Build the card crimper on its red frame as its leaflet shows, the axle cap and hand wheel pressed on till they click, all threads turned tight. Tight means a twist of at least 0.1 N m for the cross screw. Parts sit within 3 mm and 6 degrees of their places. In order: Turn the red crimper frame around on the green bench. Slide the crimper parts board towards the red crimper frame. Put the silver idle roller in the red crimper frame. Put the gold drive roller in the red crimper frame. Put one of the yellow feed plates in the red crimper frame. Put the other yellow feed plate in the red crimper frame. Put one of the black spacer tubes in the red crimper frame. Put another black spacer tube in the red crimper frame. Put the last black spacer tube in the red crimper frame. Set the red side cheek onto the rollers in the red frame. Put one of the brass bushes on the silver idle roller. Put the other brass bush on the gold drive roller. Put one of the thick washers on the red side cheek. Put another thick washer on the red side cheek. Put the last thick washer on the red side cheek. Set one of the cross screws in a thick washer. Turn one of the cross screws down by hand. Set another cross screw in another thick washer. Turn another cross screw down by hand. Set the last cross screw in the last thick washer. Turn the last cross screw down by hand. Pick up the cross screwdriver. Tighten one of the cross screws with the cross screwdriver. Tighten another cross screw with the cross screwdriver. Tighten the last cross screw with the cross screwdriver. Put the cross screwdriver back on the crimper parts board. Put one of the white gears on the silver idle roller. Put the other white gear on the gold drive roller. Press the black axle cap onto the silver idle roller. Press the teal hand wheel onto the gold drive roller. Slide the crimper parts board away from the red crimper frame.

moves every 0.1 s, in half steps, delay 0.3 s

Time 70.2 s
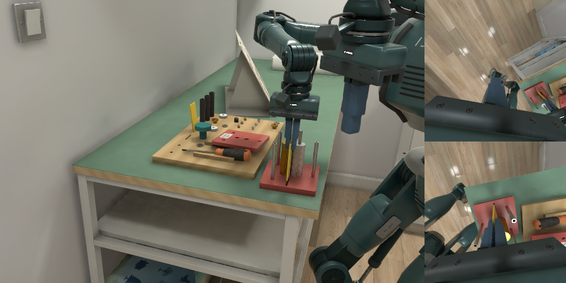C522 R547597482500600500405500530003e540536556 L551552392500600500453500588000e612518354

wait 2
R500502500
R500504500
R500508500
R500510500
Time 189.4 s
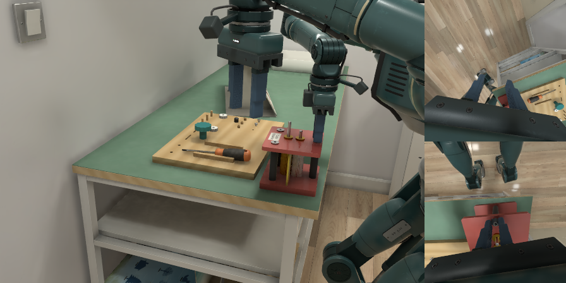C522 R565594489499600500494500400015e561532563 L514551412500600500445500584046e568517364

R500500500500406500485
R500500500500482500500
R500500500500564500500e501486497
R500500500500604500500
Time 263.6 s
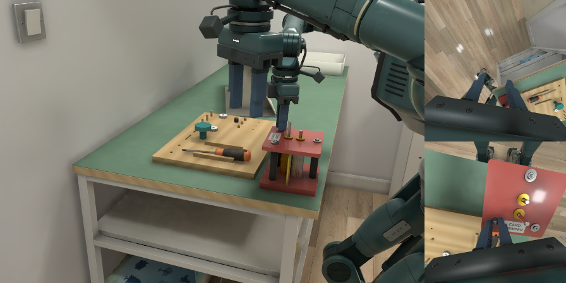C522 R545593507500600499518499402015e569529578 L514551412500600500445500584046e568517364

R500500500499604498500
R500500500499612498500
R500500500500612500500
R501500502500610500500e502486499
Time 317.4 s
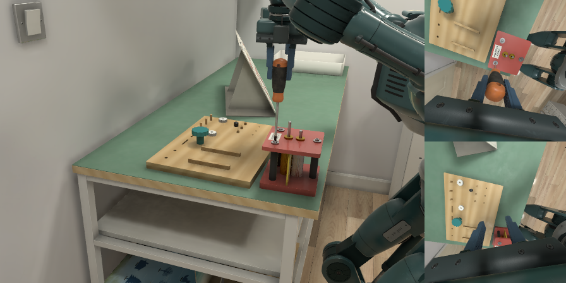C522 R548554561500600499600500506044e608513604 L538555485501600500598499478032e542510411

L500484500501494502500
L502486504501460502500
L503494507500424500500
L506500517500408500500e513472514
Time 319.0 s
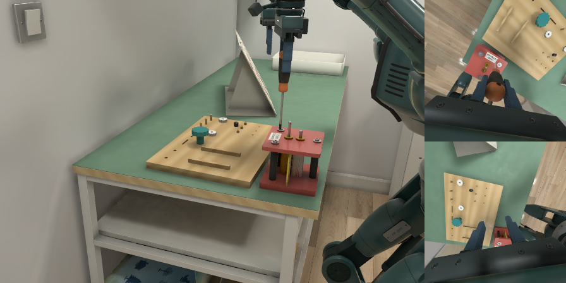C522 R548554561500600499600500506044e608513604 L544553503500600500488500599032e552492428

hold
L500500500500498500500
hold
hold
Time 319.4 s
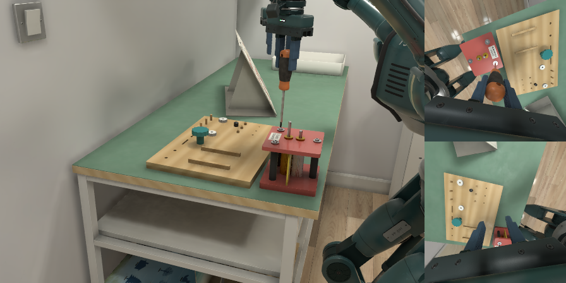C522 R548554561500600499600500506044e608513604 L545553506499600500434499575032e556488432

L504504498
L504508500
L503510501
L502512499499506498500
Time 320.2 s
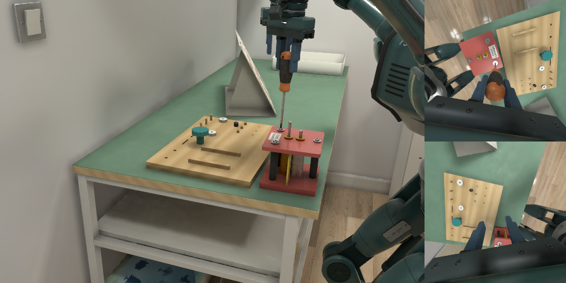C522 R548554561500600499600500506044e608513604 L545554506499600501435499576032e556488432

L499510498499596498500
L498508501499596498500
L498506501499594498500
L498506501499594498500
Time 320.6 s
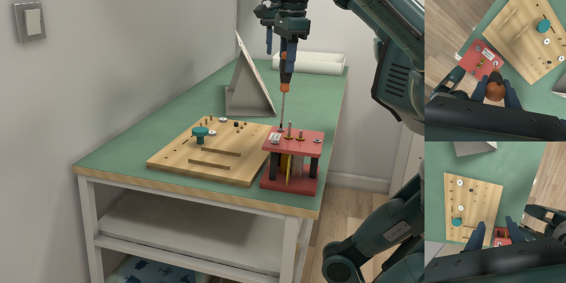C522 R548554561500600499600500506044e608513604 L545555506499600501490499599032e551493431

L498508501499594498500
L501508502500594500500
L501508502500596500500
L499506503499596498500
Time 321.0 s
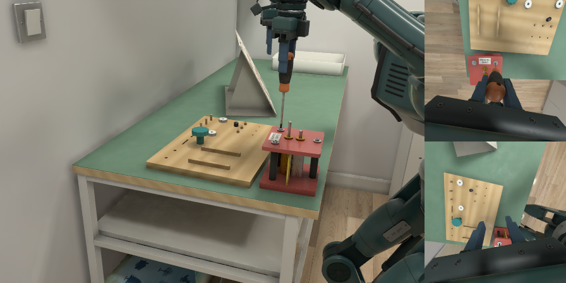C522 R548554561500600499600500506044e608513604 L545555506499600501557500582032e546500431

L499508503499596498500
L501508502500596500500
L501508502500594500500
L501506502500594500500
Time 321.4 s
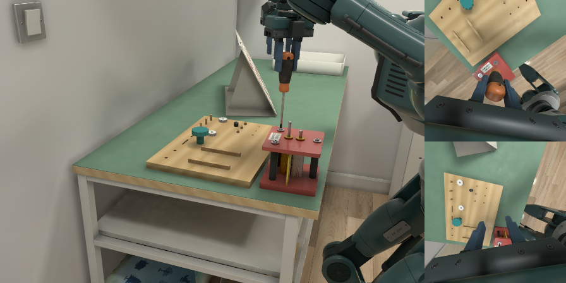C522 R548554561500600499600500506044e608513604 L545555507500600500596500526032e543506432

L501508502500596500500
L501508502500596500500
L501508502502596499500
L501508502502594499500
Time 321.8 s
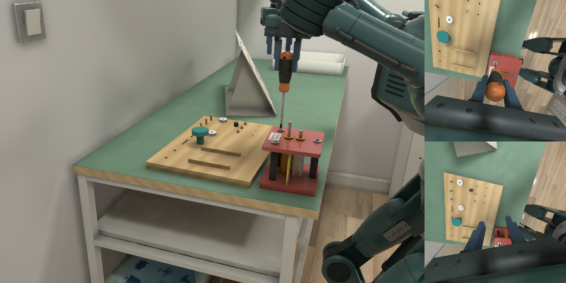C522 R548554561500600499600500506044e608513604 L545555507499600500591501458032e541511433

L502508504502596499500
L503508503500596500500
L503508501502596499500
L503508501501596497500
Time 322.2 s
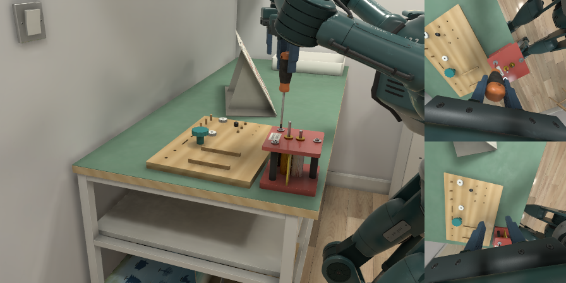C522 R548554561500600499600500506044e608513604 L545555507499600500542500409032e539516434

L501508502501596497500
L503508501501596497500
L500500500500492500500
hold
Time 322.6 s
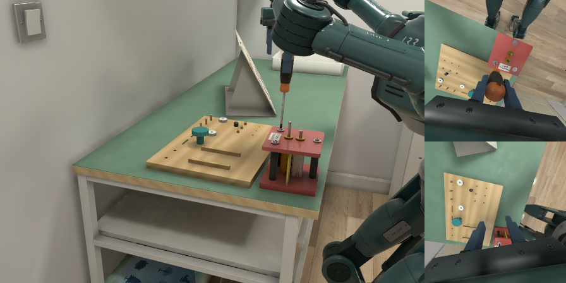C522 R548554561500600499600500506044e608513604 L546555507499600500474500403032e538520435

hold
hold
hold
L498488501e505480497
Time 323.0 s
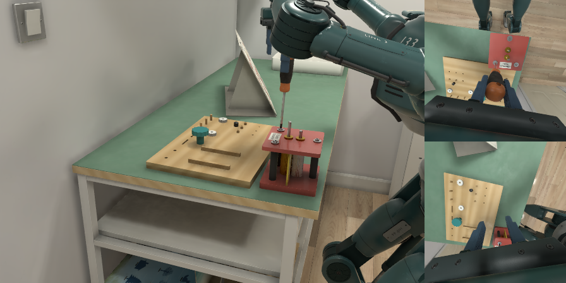C522 R548554561500600499600500506044e608513604 L546555507499600500460499408032e538520435

L498472501501500497500e513458494
L497444497502496499500e524432489
L493430494502486499500e534420487
L485446491504460500500e527440481
L480478490508438498500e512472474
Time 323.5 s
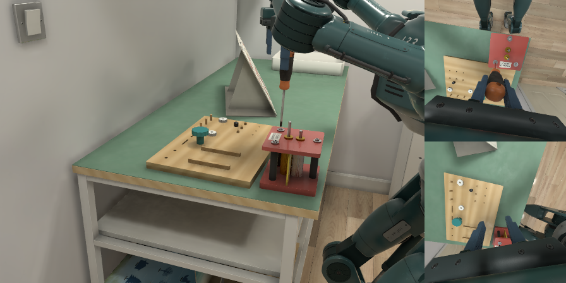C522 R548554561500600499600500506044e608513604 L545552507500600500460500408032e539516435

L474496488514430496500
L473502490521432493500
L478504495534438489500
L479506498547444487500e483540415
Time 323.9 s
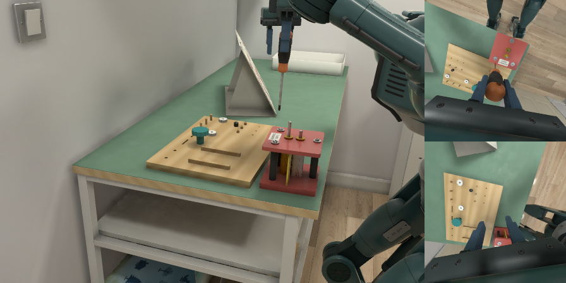C522 R548554561500600499600500506044e608513604 L542542505500600503487503401032e544504430

L478506499551446487500
R497500495 L478506499552448485500
R479490468 L478506501553452477500
R459478440 L480508500555458470500
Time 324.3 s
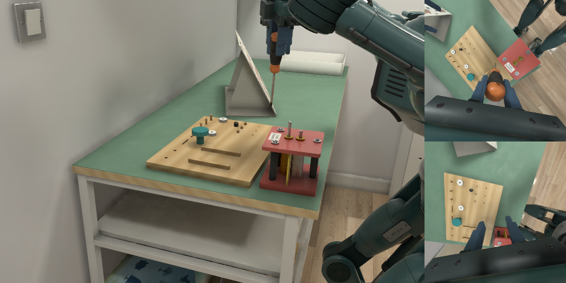C522 R548554561500600499600500506044e608513604 L537543504501596528534526410032e542509416

R448472425 L479510497555462466500
R449472424 L479510497555464466500
R450474426 L479512498556466463500
R449474424 L479514497556470459500e525570440
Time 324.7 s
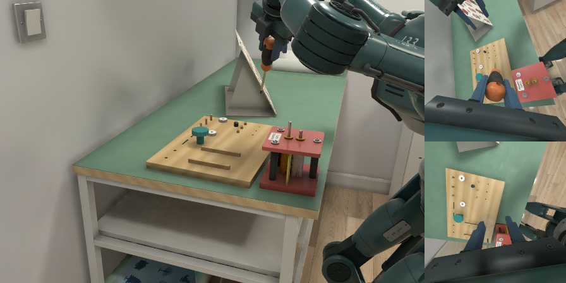C522 R544552554500600499600500506044e602510599 L533544504498577563568547444032e541521397

R448474425 L477516493553476453500
R449474424 L478516490552482450500
R458480424 L478518490553484449500
R467488425e464484433 L478518490551484452500
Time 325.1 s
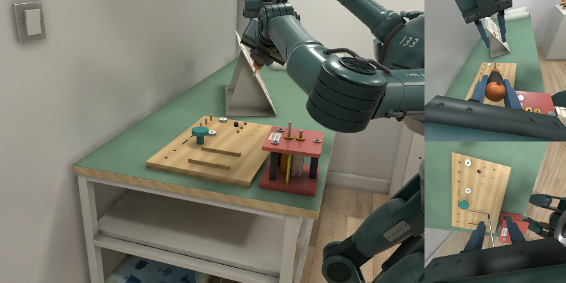C522 R532545538501600499600499506044e588503586 L528547503496546589590539484032e546536383

R481498431 L484512494530490470500
R494506439 L495504498511496490500
R501512445
R504512447
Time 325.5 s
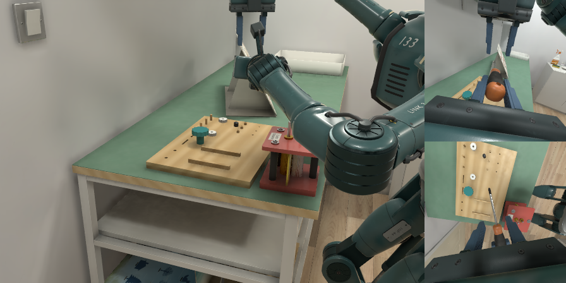C522 R523541521501600499600499506044e577500570 L523551501494510599600505505032e551557377

R505508467
R501502488
hold
hold
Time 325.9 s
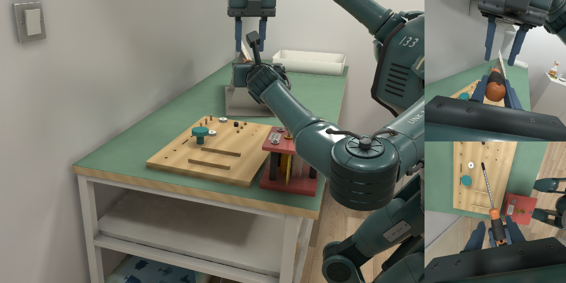C522 R522543509501600500600499506044e574499562 L522552501493506600600500507032e552560377

R500522500
R501542502
R501546502
R500536500
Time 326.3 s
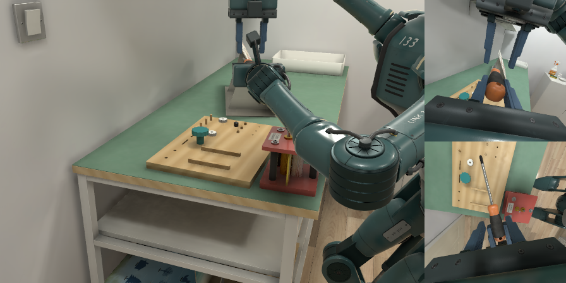C522 R523543507500600499600500506044e573499561 L522552501493506600600500507032e552560377

R500524500
R501514502
R501506502
R500502500
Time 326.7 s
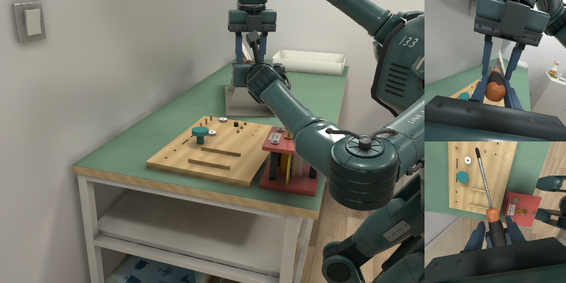C522 R523552507500600499600500506044e572502563 L522552501493506600600500507032e552560377

hold
R500500500500500500472
hold
hold
hold
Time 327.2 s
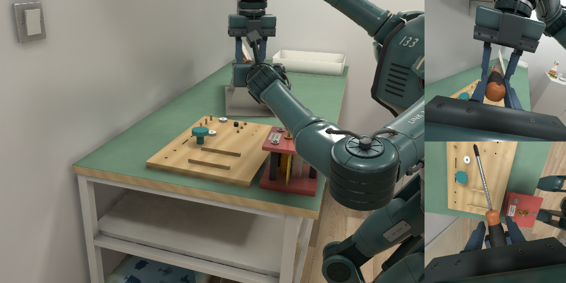C522 R523554507500600499600500506044e572503564 L522552501493506600600500507032e552560377

hold
hold
hold
hold
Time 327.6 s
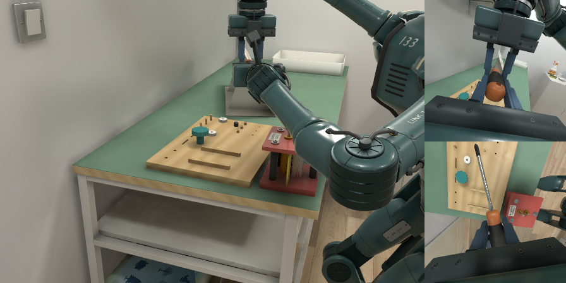C522 R523554507500600499600500506030e572503564 L523552501493506600600500507032e552560377

L497500499500500500514
hold
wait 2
L504498485
L506496455
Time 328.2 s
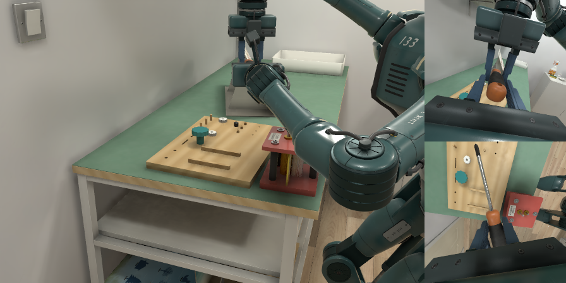C522 R523554507500600499600500506030e572503564 L522552501493506600600500507046e552560377

L505496434
L505496429
L502492424488500499500
L495488412468500497500
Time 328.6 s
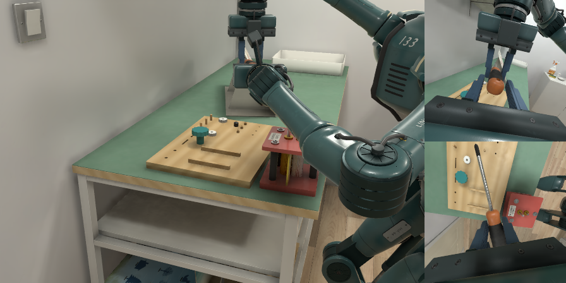C522 R523554507500600499600500506030e572503564 L523551495493506600600500507046e555561373

R494512501500482500500 L488484402450500497500
R479534503500450500500 L486488398439502497500
R470552503500430500500 L484494395432500496500
R469558504500424500500 L482498389425500495500
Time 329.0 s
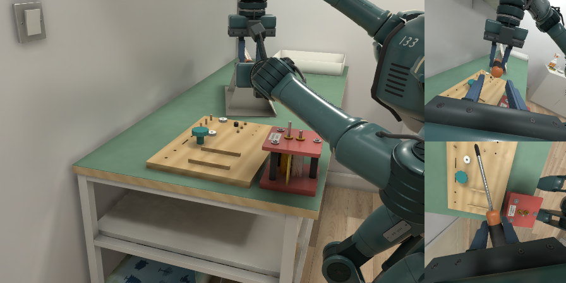C522 R523554507500600499600500508030e572503564 L523549476493522597600500507046e565555362

R469558505498422501500 L483500387418500494500
R469556505498422501500 L485504386418500494500
R471558505500422500500 L484508384421500495500e473456523
R475558503500422500500 L485510381425500495500
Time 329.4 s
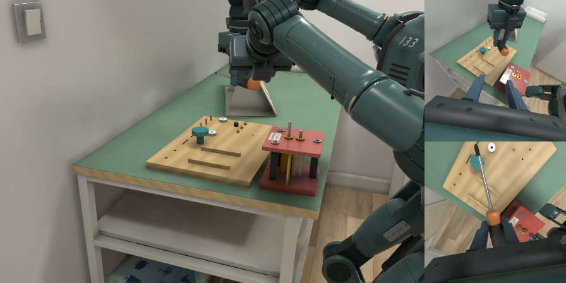C522 R516565508501600499583500556030e567511563 L519548453495567574600500506046e567543360

R481564502500438500500 L485510381430500497500e489464514
R486572502500468500500 L483512382437500496500e503464503
R492580502 L487508409454500497500e505468502
R497582499 L495504456478500499500e504484500
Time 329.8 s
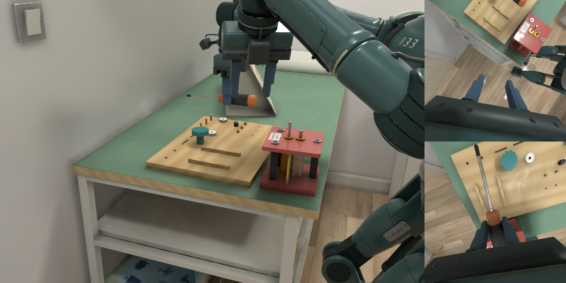C522 R510578509501600499539500592030e563520562 L517549428498596527600500507046e562534364

R500582500499500503500
R500580500
R500582500e492534493 L498500501
R502580499
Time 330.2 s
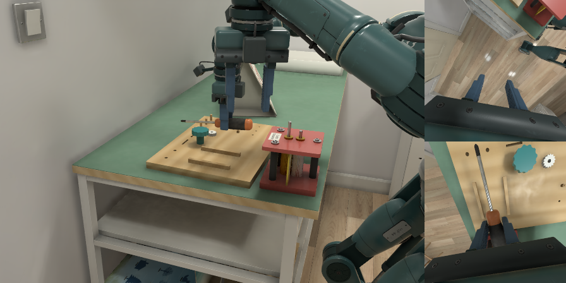C522 R509596509501600500532500595030e561529562 L515551412500600501600500507046e563529364

R502562499500500500500
R500534500
R500512500
hold
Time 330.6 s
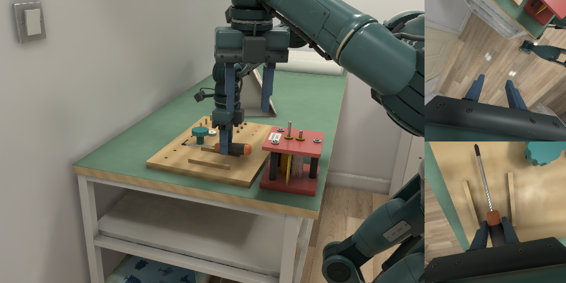C522 R509613509501600500532500595030e559537561 L515551412500600501600500507046e563528364

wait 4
R498502501
R498506501
R499508498
R499508498
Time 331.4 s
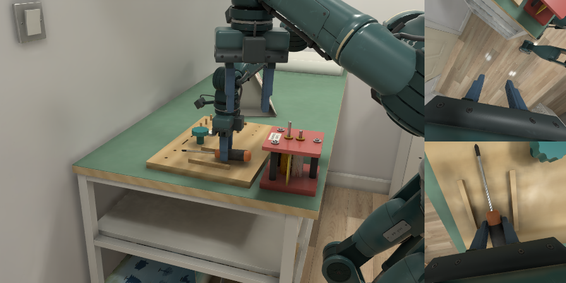C522 R509616509501600500532500595030e559540561 L515551413500600501600500507046e563529364

R498508501
R498508501
R500500500
hold
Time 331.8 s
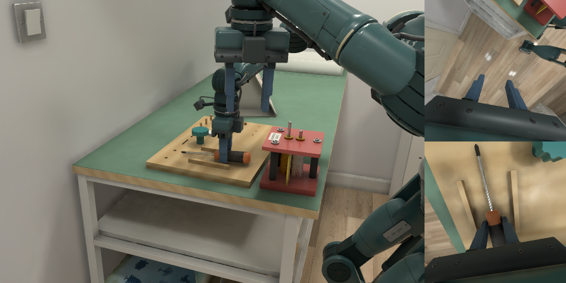C522 R509618509501600500532500595030e559541560 L515551413500600501600500507046e563528364

hold
hold
hold
hold
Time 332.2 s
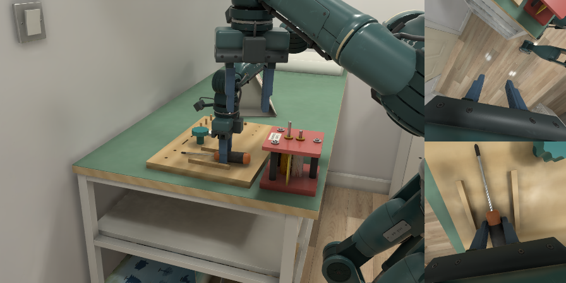C522 R509618509501600500532500595030e559541560 L515551413500600501600500507046e563529364

R500500500500500500510
hold
hold
hold
R500498500
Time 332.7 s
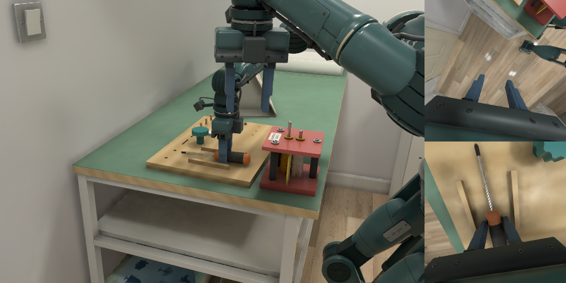C522 R509618509501600500532500595040e559541560 L515551413500600501600500507046e563529364

R500472500
R499442503
R496436524
R489452553
R484474580500498500500
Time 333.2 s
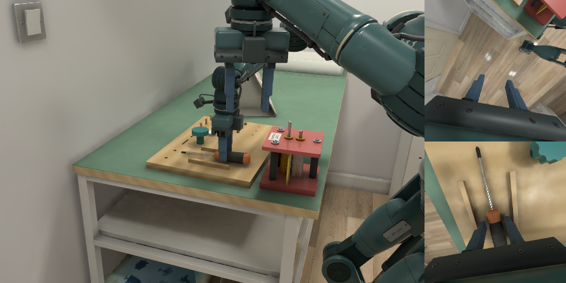C522 R508614509500600499532500595040e559540560 L515551413500600501600500507046e563529364

R480488595
R479494602500498500500
R479496602500496500500
R479498602
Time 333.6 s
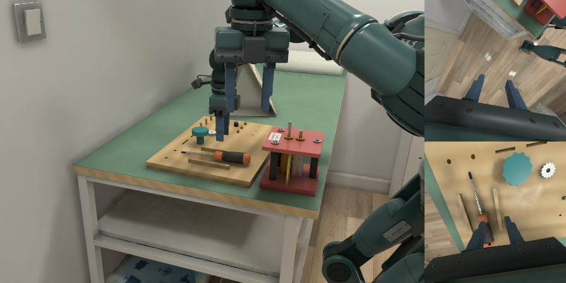C522 R506605522500600499531501595040e562535567 L515551413500600501600500507046e563529364

R480500600500498500500
R483514587500498500500
R486530570
R491530542
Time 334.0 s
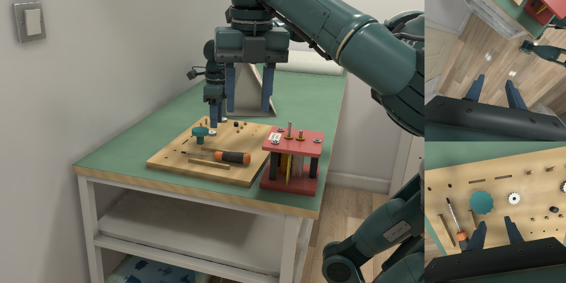C522 R502604545500600499529501596040e567536577 L515551413500600501600500507046e563529364

R496518515501498502500
R498508501
R500502500
hold
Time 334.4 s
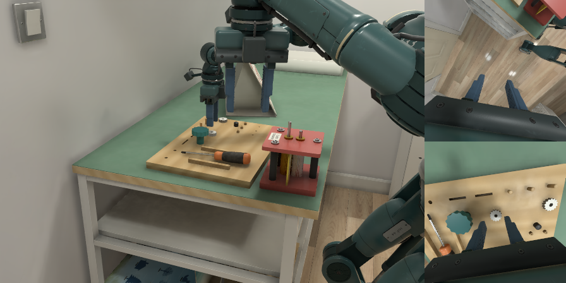C522 R499609558500600499528501596040e569539580 L515551413500600501600500507046e563529364

hold
R499526503
R499552503
R501546502
R500522500
